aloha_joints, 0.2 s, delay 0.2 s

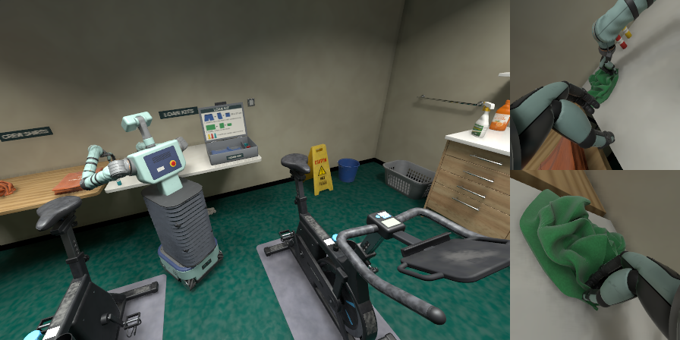R joints 82 25 -41 40 57 -70 51, 766 -164 15, 1 -1 -100, 100 -5 1, 1, tips 12 30 105, 18 44 105, 4 44 107. L joints 66 42 -20 98 92 -95 31, 605 113 163, 11 -13 -99, -69 70 -17, 42, tips 12 -12 104, 18 -67 105, 3 -67 105. Torso joints 162. Base. Camera -1369 655 822, 56 -69 -46, -80 -60 -8
[1.152, 0.725, -0.355, 1.719, 1.604, -1.651, 0.544, 0.53, 0.012, -0.012, 0.104, 0.018, -0.067, 0.105, 0.003, -0.067, 0.105, 1.426, 0.438, -0.708, 0.695, 0.990, -1.221, 0.882, 0.01, 0.012, 0.030, 0.105, 0.018, 0.044, 0.105, 0.004, 0.044, 0.107, 0.162, 0.000, 0.000, 0.000]

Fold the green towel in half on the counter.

[1.154, 0.723, -0.356, 1.714, 1.604, -1.651, 0.542, 0.53, 0.013, -0.012, 0.104, 0.018, -0.067, 0.105, 0.003, -0.067, 0.105, 1.437, 0.424, -0.709, 0.652, 0.990, -1.196, 0.856, 0.00, 0.018, 0.066, 0.085, 0.016, 0.024, 0.094, 0.004, 0.030, 0.099, 0.162, 0.000, 0.000, 0.000]
